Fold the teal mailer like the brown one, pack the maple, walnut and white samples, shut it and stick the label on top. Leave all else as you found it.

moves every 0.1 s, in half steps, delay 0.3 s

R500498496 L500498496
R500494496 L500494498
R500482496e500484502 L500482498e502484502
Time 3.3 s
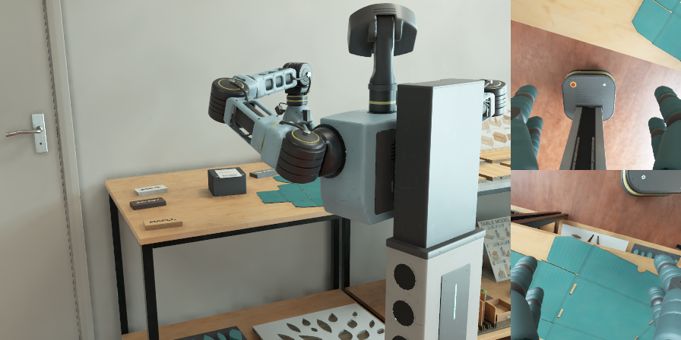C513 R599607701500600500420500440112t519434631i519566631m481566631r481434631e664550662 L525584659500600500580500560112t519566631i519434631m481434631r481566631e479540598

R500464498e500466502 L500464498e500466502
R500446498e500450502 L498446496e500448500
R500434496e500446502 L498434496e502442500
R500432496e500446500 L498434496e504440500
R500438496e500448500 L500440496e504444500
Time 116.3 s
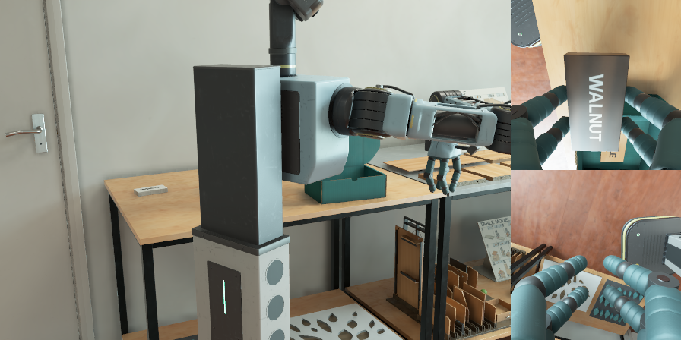C513 R617602615500600500427500432015t519484631i519516631m481516631r481484631e625552539 L541607704499600499471501596048t518532630i519468631m481467631r481532631e466539702

L587588553t500481496
L543612528
L511604511
L498576502504500496500
L496552498t500485497i500525493m500524493r500476493
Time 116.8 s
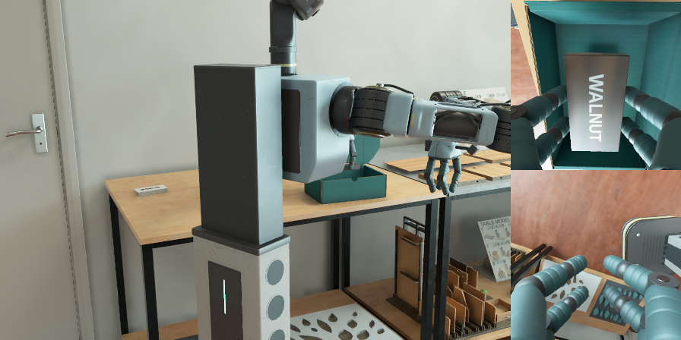C513 R618602615500600500427500432015t519484631i519516631m481516631r481484631e625551539 L569612722498600498474501596048t518532630i519468631m481467631r481532631e498544697

L498528500t500495500i500509499m500509499r500492499
Lt500501500i500499500m500499500r500501500
Lt500503500i500497500m500497500r500503500
Lt500505500i500495500m500495500r500504500
L496500498t500507500i500492500m500492500r500508500
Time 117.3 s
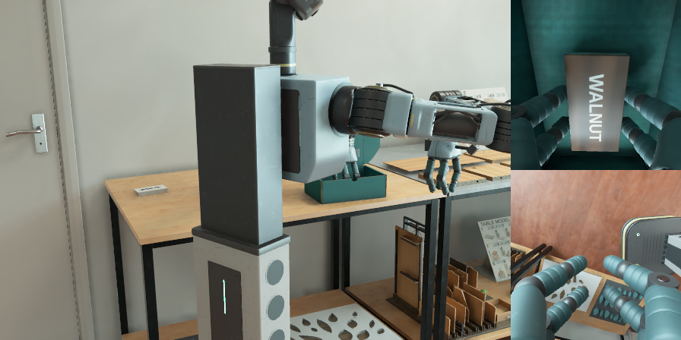C513 R617602615500600500427500432015t519484631i519516631m481516631r481484631e625551539 L570628723500600500474500596049t518533631i519467631m481467631r481533631e502553694

Li500494500m500494500r500506500
Lt500503500m500497500
Li500499500r500501500
hold
hold
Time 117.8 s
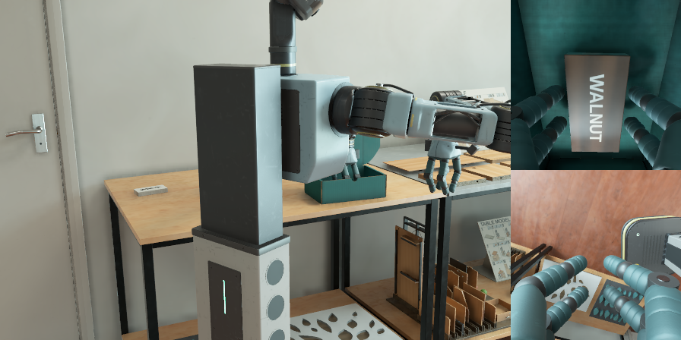C513 R617602615500600500427500432015t519484631i519516631m481516631r481484631e625551539 L571629723500600500474500596065t518541631i519460631m481460631r481540631e502553694

hold
hold
hold
L496498500
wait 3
L500470500t500503500i500497500m500497500r500503500
L500436500
L496386498
L482358493
L431384476e410434531
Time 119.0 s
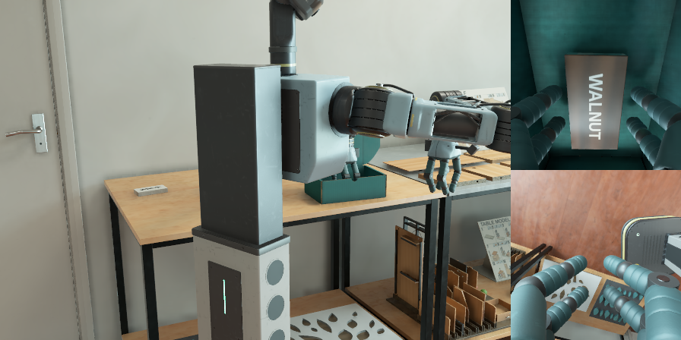C513 R617602615500600500427500432015t519484631i519516631m481516631r481484631e625551539 L571624724500600500473500596070t518543631i519457631m481457631r481543631e501551695

L374436457
L339478443
L331496439
L333498439
L337496437
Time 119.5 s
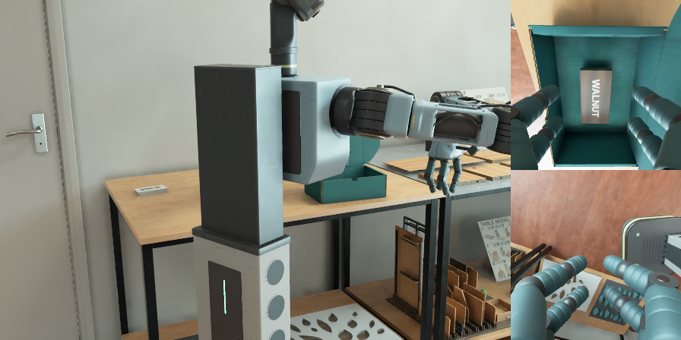C513 R618602615500600500427500432015t519484631i519516631m481516631r481484631e625552539 L558605720501600501473499596072t518544631i519456631m481456631r481544631e487540700

L337496441
L336496449498496502500
L335498481498494502500
L333500515498492502500
L336502539498490504500
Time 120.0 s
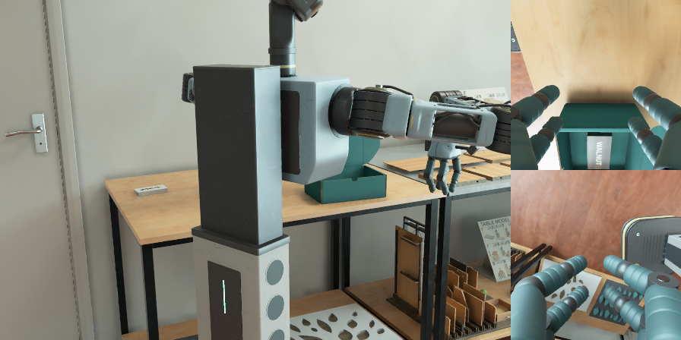C513 R617602615500600500427500432015t519484631i519516631m481516631r481484631e625552539 L523604708501600501473499596072t518544631i519456631m481456631r481544631e450540699

L337502549498490504500
L339502552498490504500e419522406
L337502551500490502500e435520410
L337502551500490502500e448524417
L335500549500490502500
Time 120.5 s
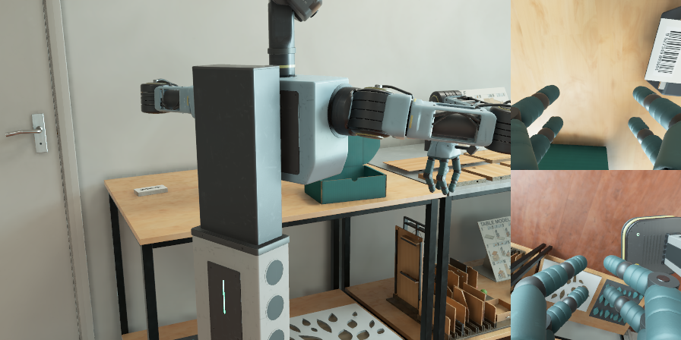C513 R617602615500600500427500432015t519484631i519516631m481516631r481484631e625552539 L485604714501600500467500594072t518544631i519456631m481456631r481544631e418546676

L337500549500490502500
L337502549500490504500
L339508556502490504500e489504475
L341518560502490504500e496502492
L344528566502490502500e505502512
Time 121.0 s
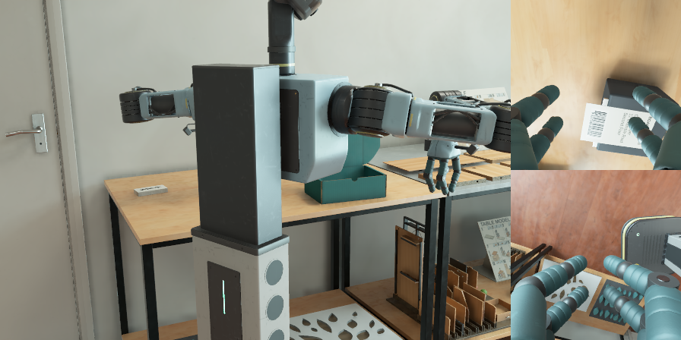C513 R617602615500600500427500432015t519484631i519516631m481516631r481484631e625551539 L454604725501600499460501592072t518544631i519456631m481456631r481544631e410549663

L348538568502490502500e514500533
L350540570502490502500e524494547
L354540568e535492564
L375534557502496504500
L401524545
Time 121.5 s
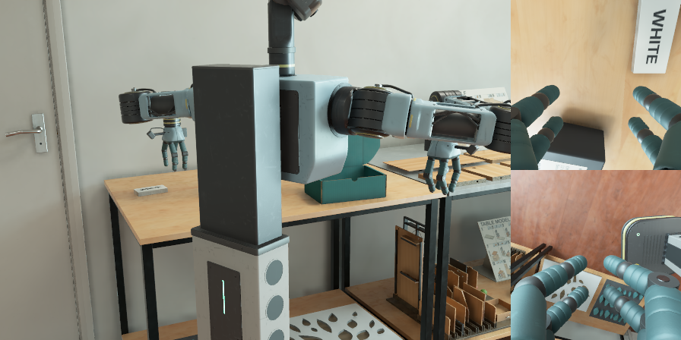C513 R617602615500600500427500432015t519484631i519516631m481516631r481484631e625552539 L419611740502600499453502588072t518544631i519456631m481456631r481544631e411549665

L439512527
L469502512504498504500
hold
hold
hold
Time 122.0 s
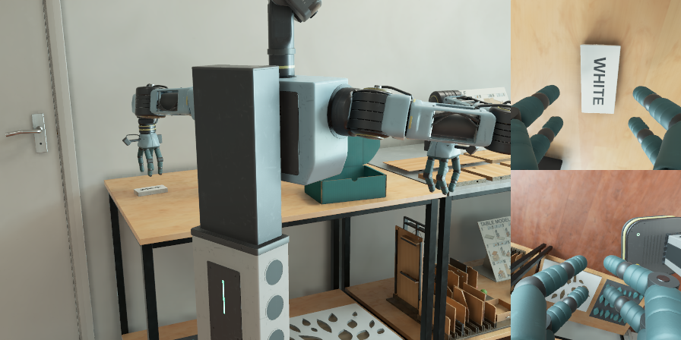C513 R617602615500600500427500432015t519484631i519516631m481516631r481484631e625552539 L400616749501600499452502588072t518544631i519456631m481456631r481544631e418548676

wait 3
L500498496
hold
L502498496
hold
hold
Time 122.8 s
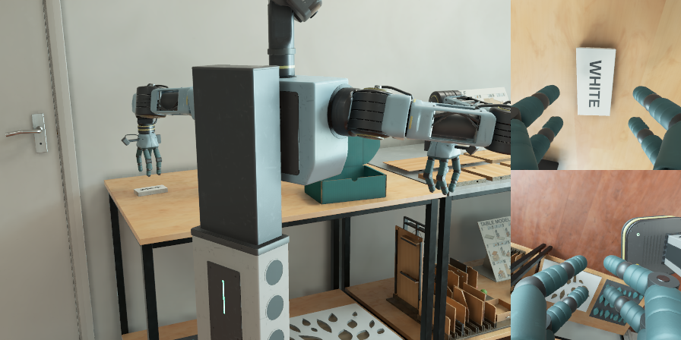C513 R617602615500600500427500432015t519484631i519516631m481516631r481484631e625552539 L399616750500600500451500587072t518544631i519456631m481456631r481544631e419548677

hold
L502540496500504500500
L504578496
L502590496500504500500
L500574498t500494500i500506500m500506500r500494500
L498548498t500488500i500512500m500512500r500488500
L498528498t500488500i500512500m500512500r500488500
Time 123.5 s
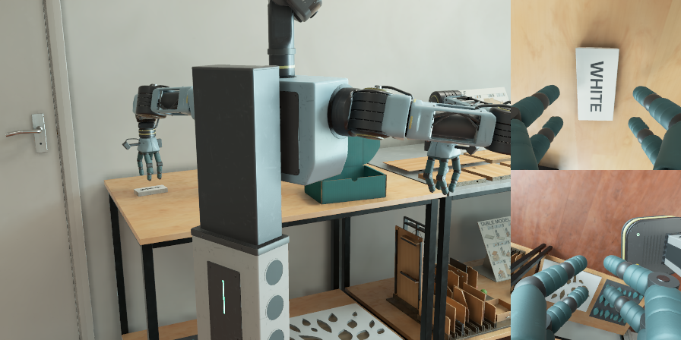C513 R617602615500600500427500432015t519484631i519516631m481516631r481484631e625552539 L400622749500600500452500588072t518544631i519456631m481456631r481544631e420548678

Li500507500m500507500r500493500
Lt500494499i500510499m500510499r500490499
Lt500486497i500522495m500522495r500478495
Lt500478494i500534489m500534489r500467489
hold
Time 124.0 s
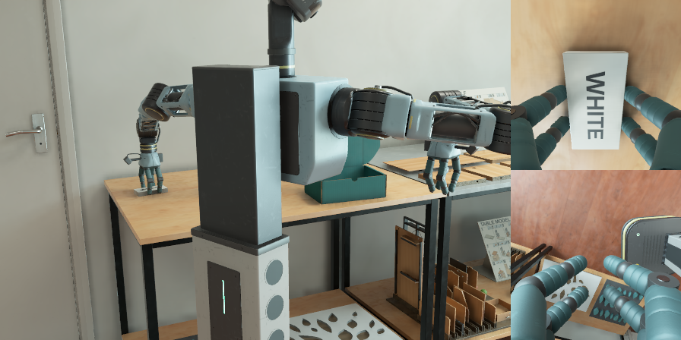C513 R617602615500600500427500432015t519484631i519516631m481516631r481484631e625552539 L400633749500600500453500588052t518534631i519465631m481466631r481534631e425549683

hold
L500472496500506500500t500480495e485490485
L500438498500514500500e471486472
L492384502502522500500e462482464
L492350500502530500500e464486462
L533364480500532500500e453490441
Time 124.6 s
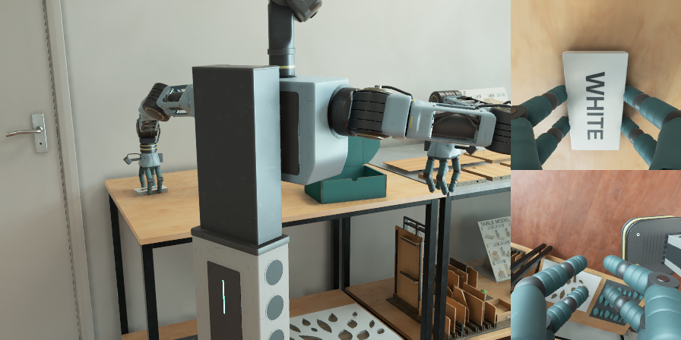C513 R617602615500600500427500432015t519484631i519516631m481516631r481484631e625552539 L400632749500600499454501589049t518532630i519467631m481467631r481532631e424548683

L587404454500532500500
L628450435500534502500
L648478426500536502500e462504428
L656494422500536500500
L656500420498536498500
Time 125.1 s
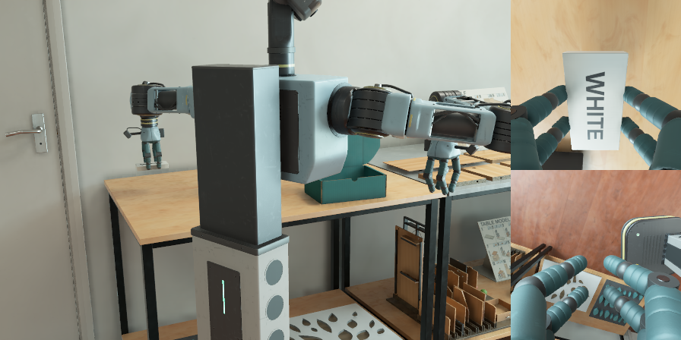C513 R617602615500600500427500432015t519484631i519516631m481516631r481484631e625552539 L405609747501600500473500596049t518532630i519467631m481467631r481532631e415546671

L656500420498538496500
L656498420498538496500e500502498
L658496420498538496500e505502512
L658496420496536498500e513502529
L656498420496538498500e522500545
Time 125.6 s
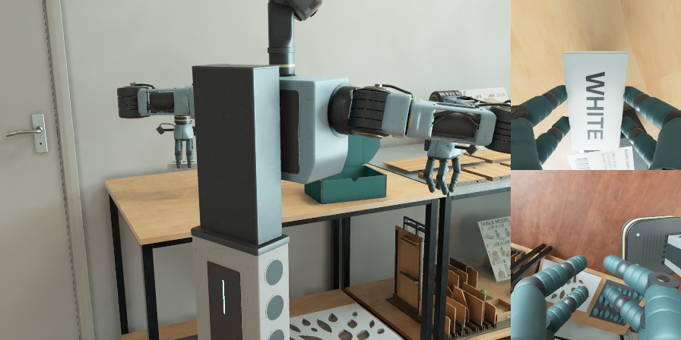C513 R617602615500600500427500432015t519484631i519516631m481516631r481484631e625552539 L437606732499600501499499600049t518532630i519467631m481467631r481532631e409545660

L656498420498538498500
L656498420498538498500
L656498420498536498500
L654498420496536498500
L654496420498538498500
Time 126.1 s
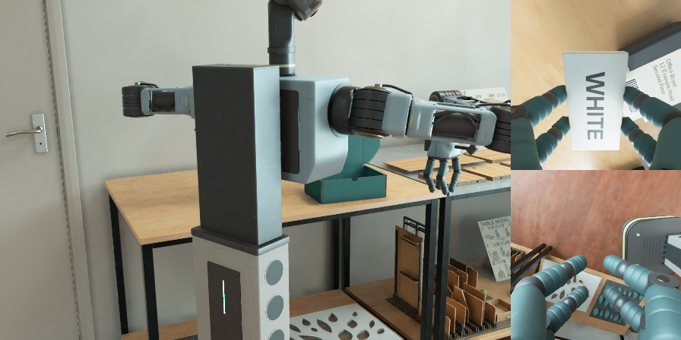C513 R617602615500600500427500432015t519484631i519516631m481516631r481484631e625552539 L470605716499600501526499597049t518532630i519467631m481467631r481532631e412545667

L654496420498538498500
L656498420498538498500e631492599
Re500498500 L656498420498530498500e650488588
L654498420498522498500e660488573
L634496429e650488550
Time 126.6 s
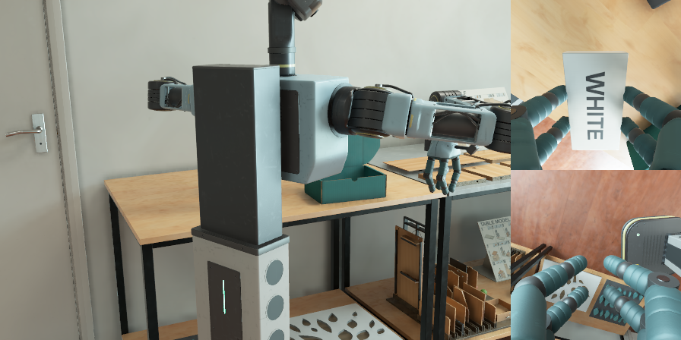C513 R617602615500600500427500432015t519484631i519516631m481516631r481484631e625552539 L503605700499600501551500586049t518532630i519467631m481467631r481532631e429544687

L607496442e623492531
L566498461e579496514
L531500478e540502506
L509500490
hold
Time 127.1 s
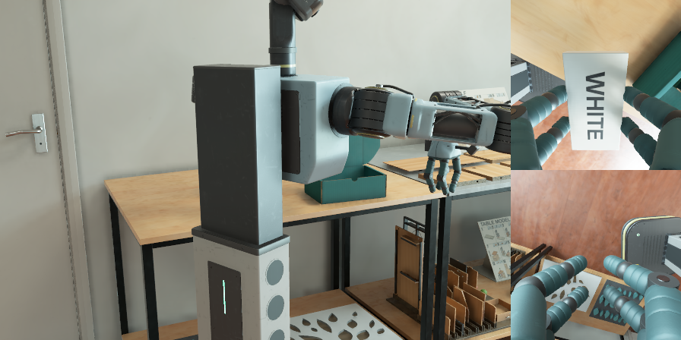C513 R618602615500600500427500432015t519484631i519516631m481516631r481484631e625552539 L534605685499600501563500578049t518532630i519467631m481467631r481532631e460541701

hold
hold
hold
hold
hold
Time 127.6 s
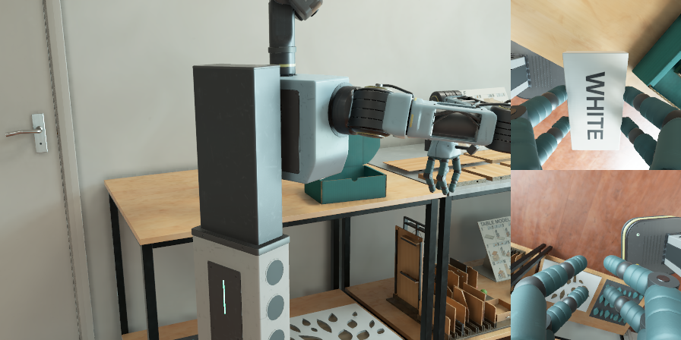C513 R617602615500600500427500432015t519484631i519516631m481516631r481484631e625551539 L538605682500600500563500577049t518532630i519467631m481467631r481532631e464542702

L498500500
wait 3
B501499502
B503496507
B506490517
B509483527
L502498498 B513477537
B517473545
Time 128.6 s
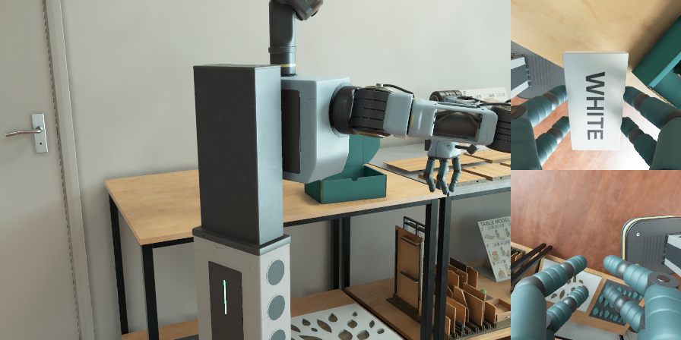C513 R618602616500600500428500431015t519484631i519516631m481516631r481484631e626552540 L538605683500600500563500578049t518532630i519467631m481467631r481532631e464542701

B520468554
B522464561
B525461567
B527458571
B528456575
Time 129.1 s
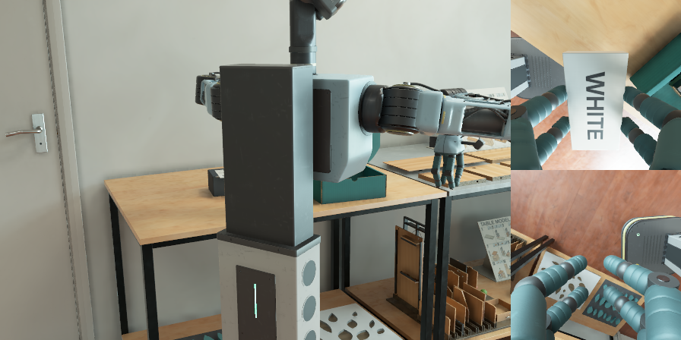C513 R626602630500600500439500421015t519484631i519516631m481516631r481484631e646552556 L537605684500600500550500586049t518532630i519467631m481467631r481532631e461542691

B529454578
B530454579
B530454579
B530455577
B529456575
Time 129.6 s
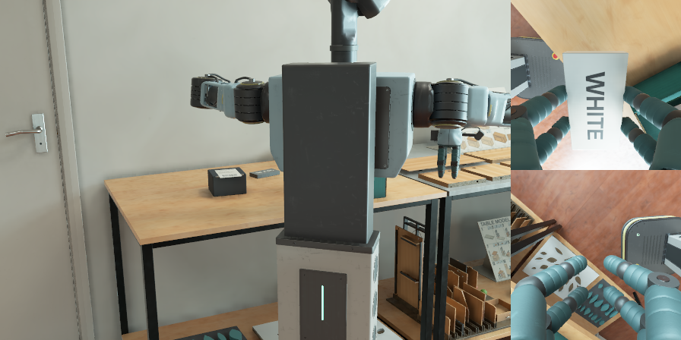C513 R636602662500600500466500406015t519484631i519516631m481516631r481484631e679552602 L534605686500600500521500598049t518532630i519467631m481467631r481532631e460542668

B527458571
B524462566
B521466559
B519469551
B516474543
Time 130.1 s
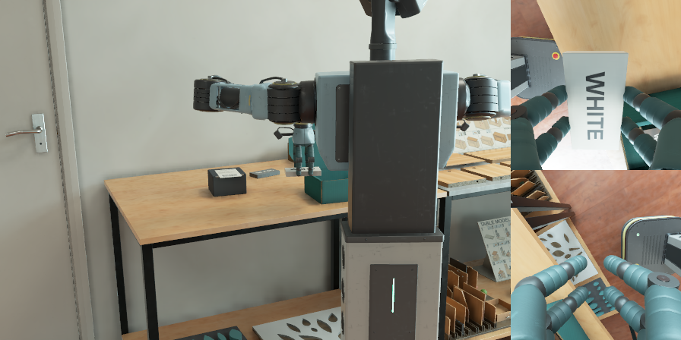C513 R636602691500600500491500400015t519484631i519516631m481516631r481484631e692552639 L532605688500600500495500600049t518532630i519467631m481467631r481532631e464542653

B512479535
B509485525
B505491515
hold
hold
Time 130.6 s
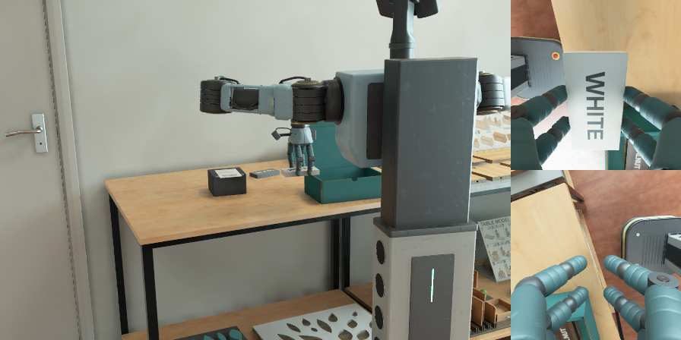C513 R632602711500600500510500400015t519484631i519516631m481516631r481484631e697551670 L530605689500600500477500597049t518532630i519467631m481467631r481532631e469542641

hold
hold
hold
L521500515
L542500534
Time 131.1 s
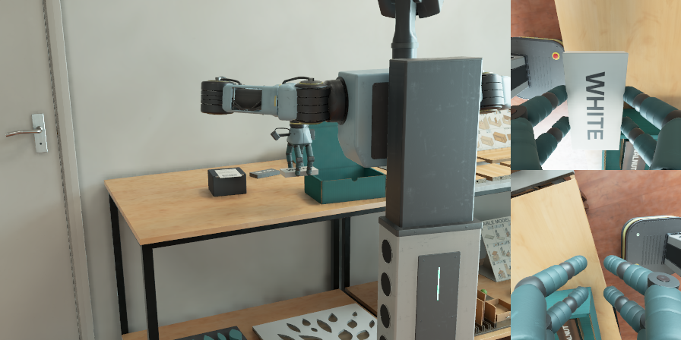C513 R631602713500600500512500401015t519484631i519516631m481516631r481484631e697551674 L529605688500600500474500597049t518532630i519467631m481467631r481532631e470542640

L571502560
L596504581
L611506594
L617504598
L621496601
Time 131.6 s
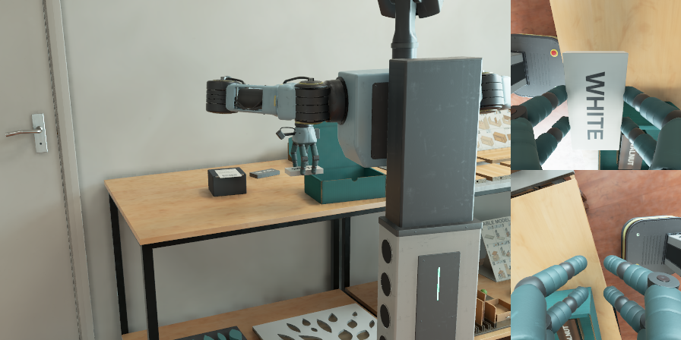C513 R631602713500600500512500401015t519484631i519516631m481516631r481484631e697552674 L535605694500600500474500597049t518532630i519467631m481467631r481532631e475542647

L619494598
L610526588502498498500
L588564573
L552588543
L519588515
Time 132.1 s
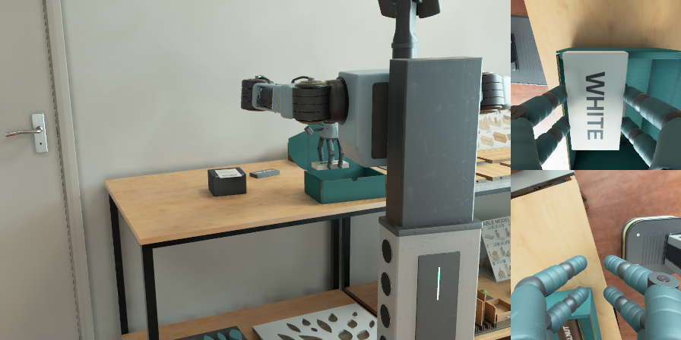C513 R631602713500600500513500401015t519484631i519516631m481516631r481484631e697551674 L560605715499600499474501597049t518532630i519467631m481467631r481532631e500543668

L500572500
L494552494504500500500t500485497i500526493m500525493r500476494
L496528496t500495500i500509499m500509499r500492499
Lt500501500i500499500m500499500r500501500
Lt500503500i500497500m500497500r500503500
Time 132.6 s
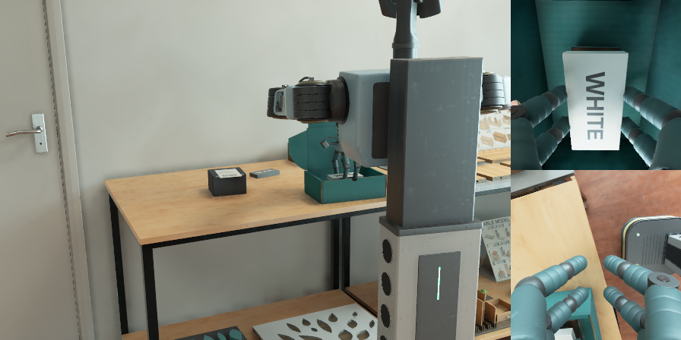C513 R631602713500600500513500401015t519484631i519516631m481516631r481484631e697551674 L571621724500600499474501596049t518532630i519467631m481467631r481532631e516552673

Lt500505500i500495500m500495500r500504500
Lt500508500i500492500m500492500r500508500
Lt500506500i500494500m500494500r500506500
Li500497500m500497500
hold
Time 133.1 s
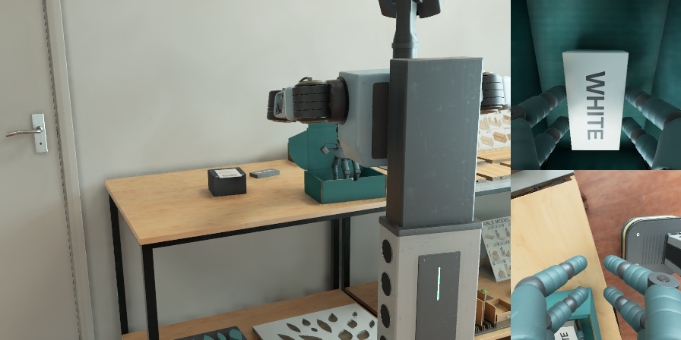C513 R631602713500600500512500401015t519484631i519516631m481516631r481484631e697551674 L571625724500600500474500596055t518536631i519464631m481464631r481535631e516553673

hold
hold
L498500498
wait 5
L496498498
hold
hold
hold
R505502520492516504500t500498500i500502500m500502500r500498500 L498486498
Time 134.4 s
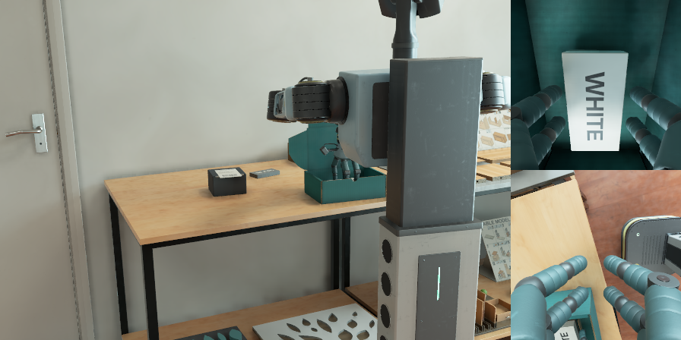C513 R631602713500600500513500401015t519484631i519516631m481516631r481484631e697551674 L571625724500600500474500596066t518541631i519459631m481459631r481541631e516553673

R512506545482536507500 L498476500
R524510579467562514500i500502500 L498468502
R530514606459582522500 L496468500t500493500i500506500m500506500r500494500
R530518624458594532500 L480478495t500487500i500512500m500512500r500488500
R515518627460598538500 L464490490t500488500i500512500m500512500r500488500
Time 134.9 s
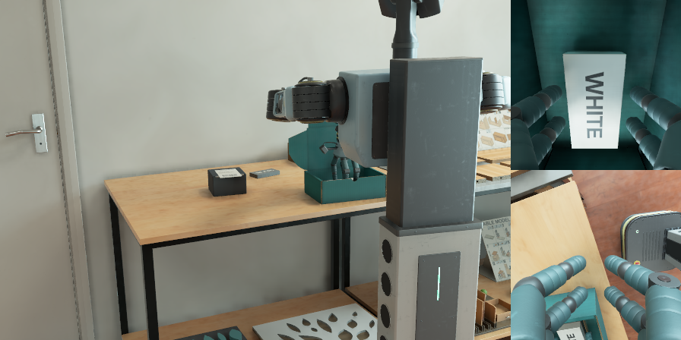C513 R632603716498600496504496400018t519483631i519517631m481517631r481483631e696552675 L570623724500600500474500596066t518541631i519459631m481459631r481541631e515552673

R476512617468600544500 L467498488t500488500i500512500m500512500r500488500
R435506601473602549500 L478500491t500489500i500512500m500512500r500488500
R409502587481602551500e469532510 Lt500498500i500504499m500504499r500496499
R404502581489602554500e490536497 Lt500492498i500515496m500515496r500486496
R402502579497598556500e505540484 Lt500498500i500504499m500504499r500496499
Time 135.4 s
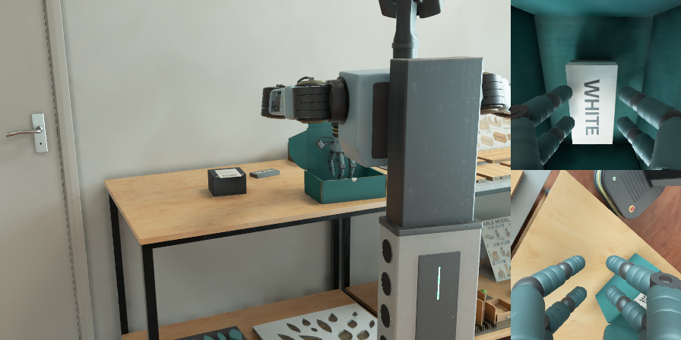C513 R635606741465591477449461423020t519482631i519518631m481518631r481482631e686556683 L566619724500600500474500596041t518528631i519470631m481471631r481529631e511550672

R404500577503590552500 Lt500490497i500514496m500514496r500486496
R416498566506564538500 Lt500500501i500499502m500498502r500501502
R435496551 L498498498t500496499i500507499m500507499r500494499
R458496532504514508500 Lt500503502i500495503m500495503r500505503
Li500496501
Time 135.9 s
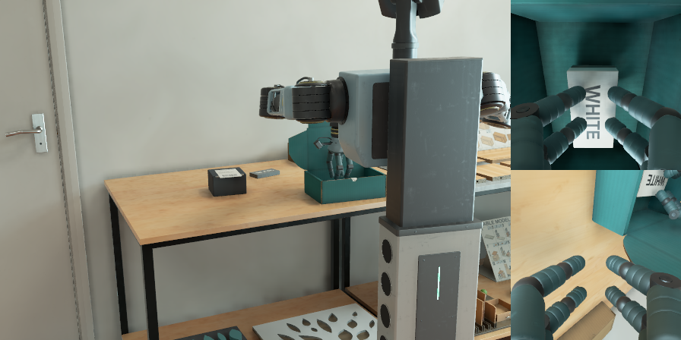C513 R612607762426566514433429477020t519482631i519518631m481518631r481482631e682565683 L566619723500600500474500596014t518516629i519486629m481486629r481514628e510550672

hold
L500500496m500497500
L498508498
L498518498r500501500
L498524498
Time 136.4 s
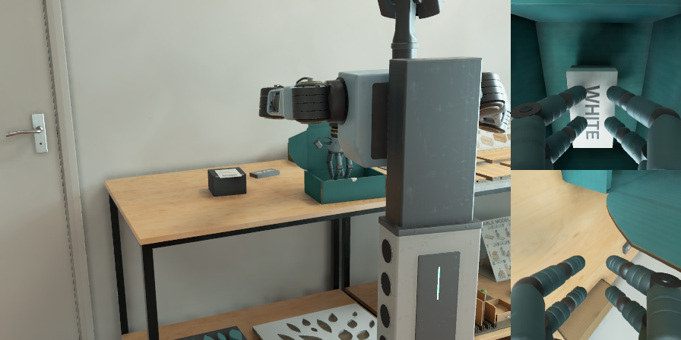C513 R606606768424561523435426483020t519482631i519518631m481518631r481482631e678567685 L566619723500600500474500596020t518518631i519482631m481483631r481518631e510550672

L498524498
hold
Lt500501500
L498520498i500499501
Lm500499501
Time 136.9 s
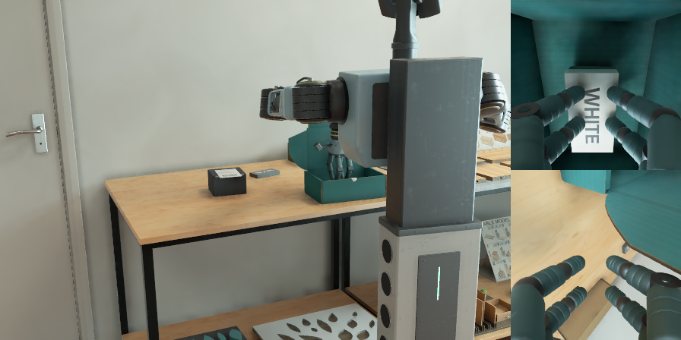C513 R606606768424561523435426482020t519482631i519518631m481518631r481482631e678567685 L566621723500600501474499596021t518518631i519482631m481481631r481518631e511551672

hold
Lt500497499i500505499m500505499r500495499
Lt500495499i500508498m500508498r500491498
hold
R496500502
Li500501500m500502500r500499500
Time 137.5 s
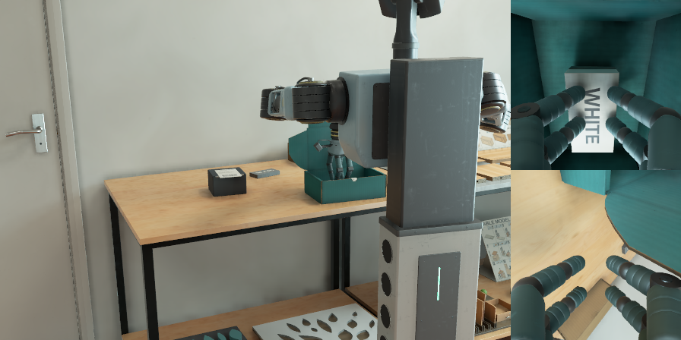C513 R606606768424561523435426482020t519482631i519518631m481518631r481482631e678567685 L566621723500600501474499596020t518519630i519482630m481481630r481518630e511552672

Lt500501501i500498501m500498501r500503501
Lt500503502i500496502m500496502r500505502
Li500495502m500495502r500506502
Lt500504502i500494502
Lm500494502r500506502
R501500482 Lt500504502i500494502r500506502
R505500448 Li500494502m500494502r500506502
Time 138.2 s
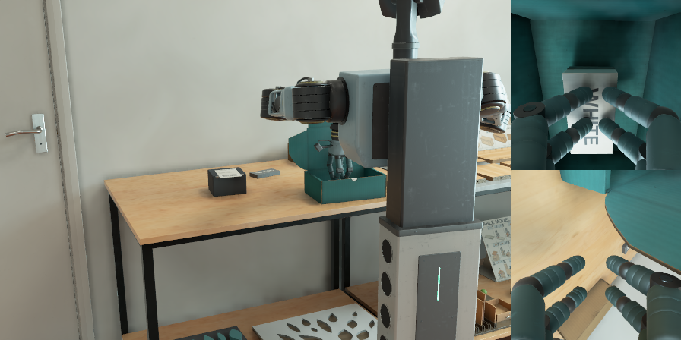C513 R605606768424561523435426482020t519482631i519518631m481518631r481482631e677567685 L566622724499600501474499596009t518514629i519489628m481489628r481511629e511552672

R511498414 Lt500504502
R514494391
R498486380e581474440
R468478376e563472451
R426482390e525482481
R386496420
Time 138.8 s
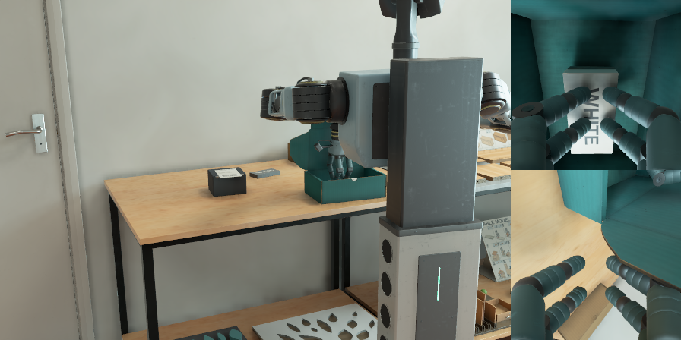C513 R607606754424561524435426483020t519482631i519518631m481518631r481482631e692565675 L566621724499600501474499596010t518514629i519487629m481487629r481513629e511552672

R372508465i500503501
R383510516i500504501 Lt500504502i500495502m500495502r500505502
R412508541i500502500m500505501
R444502545m500506502
R472500531i500499500m500506502
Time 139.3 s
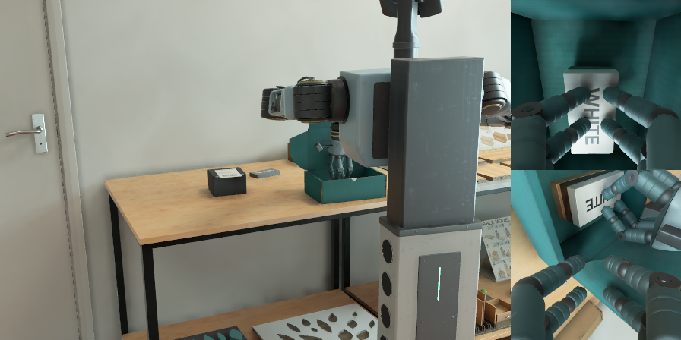C513 R592604737424561524435426483019t519482631i519517631m481514630r481482631e692564675 L566621723499600501474499596011t518514629i519487629m481487629r481513629e511552672

R487500517m500502500
R509498488
R535492444m500499500
R559490403
R571494374e602462423
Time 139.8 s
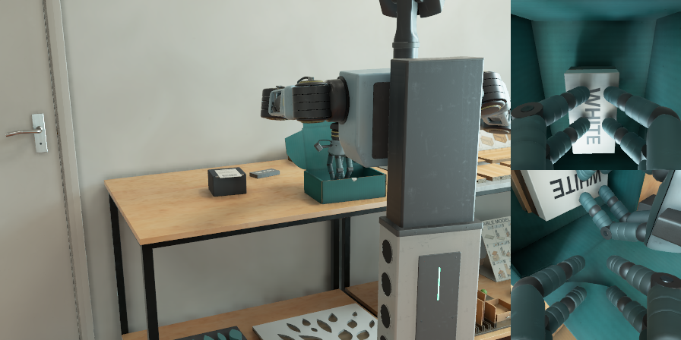C513 R580605743424561523435426483020t519482631i519518631m481519631r481482631e681568682 L566621723499600501474499596013t518515630i519486629m481486629r481515629e511552672

R558496385
R534500426
R512500467
hold
hold
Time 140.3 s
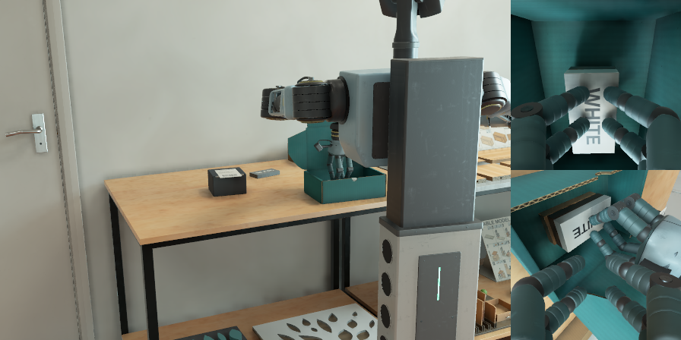C513 R591603725424560524435426482020t519482631i519518631m481518631r481482631e697563671 L566621723499600501474499596013t518515630i519486629m481486629r481515629e511552672

hold
hold
hold
L496502496
L498484496t500504502i500495502m500495502r500505502
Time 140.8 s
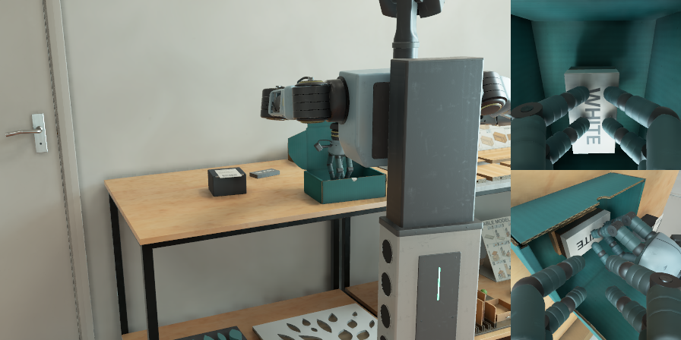C513 R593603721424561523435426482020t519482631i519518631m481518631r481482631e699561669 L566621723499600501474499596013t518515630i519486629m481486629r481515629e511552672

L500464498500502500500t500505502i500494502m500494502r500506502
R496500496500502498500t500499500i500501500m500501500r500499500 L500444498504508502500t500505500i500495501m500495501r500505501
R490500495497514490500 L484424491520532509500
R480502497493528482500 L459418484537560518500
R464502502484550469500i500501500 L425442478551580521500e392442450
